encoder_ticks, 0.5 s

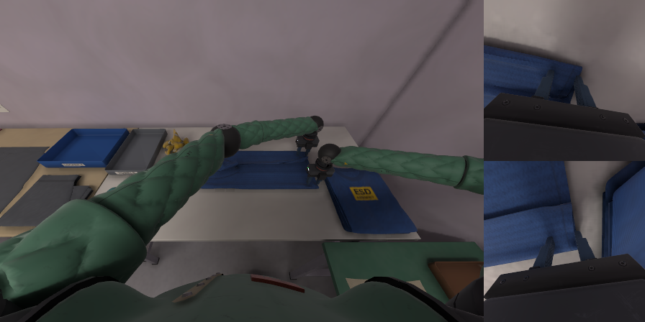R joints 69 67 -98 117 -112 70 -125, 607 -372 21, 0 0 -100, 0 -100 0, 40. L joints 71 -16 -94 46 75 -78 64, 809 -365 21, 0 0 -100, 0 -100 0, 40. Torso joints 767. Base. Head 0 49. Camera 143 -9 723, 65 1 -76, 0 -100 -1
2831,2805,931,3377,778,2842,626,40,2855,1871,981,2575,2901,1160,2774,40,767,0,0,2048,2049,2601

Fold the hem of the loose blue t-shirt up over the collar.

2826,2802,930,3371,774,2837,625,40,2849,1867,981,2563,2898,1165,2767,40,767,0,0,2048,2049,2601
